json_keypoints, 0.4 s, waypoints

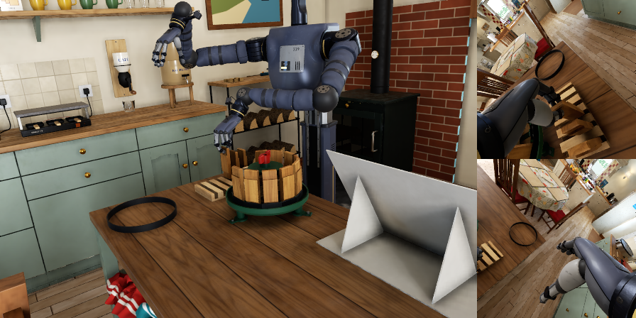R 531 -303 495, 0 0 -100, 100 0 0, 96, tips 15 -12 123, 21 106 124, 4 106 125, -13 107 122, -28 104 102. L 513 -73 155, 0 0 -100, -96 29 0, 7, tips 15 -36 124, 23 -58 125, 6 -58 126, -9 -40 61, -21 -39 56. Base. Camera 1549 895 560, -72 -63 -30, -64 77 -7
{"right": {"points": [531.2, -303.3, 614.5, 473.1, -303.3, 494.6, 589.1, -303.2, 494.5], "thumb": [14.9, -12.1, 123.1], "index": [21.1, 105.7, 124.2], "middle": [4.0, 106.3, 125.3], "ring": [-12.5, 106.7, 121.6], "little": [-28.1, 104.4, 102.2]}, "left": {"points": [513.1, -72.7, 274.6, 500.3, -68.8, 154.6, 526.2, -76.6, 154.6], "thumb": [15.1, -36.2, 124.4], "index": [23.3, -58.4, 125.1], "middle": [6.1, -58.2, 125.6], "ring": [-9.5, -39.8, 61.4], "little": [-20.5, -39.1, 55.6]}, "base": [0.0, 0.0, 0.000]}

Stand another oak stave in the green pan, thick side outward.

{"right": {"points": [531.1, -302.8, 614.7, 473.0, -302.8, 494.7, 589.0, -302.7, 494.7], "thumb": [14.9, -12.0, 123.1]}, "left": {"points": [565.6, -18.0, 314.1, 556.0, -13.9, 194.1, 574.0, -22.7, 194.1], "thumb": [16.2, -51.7, 118.7], "index": [22.0, -51.1, 122.5], "middle": [5.7, -50.3, 122.5], "ring": [-9.5, -39.8, 58.4], "little": [-20.4, -39.1, 53.1]}}
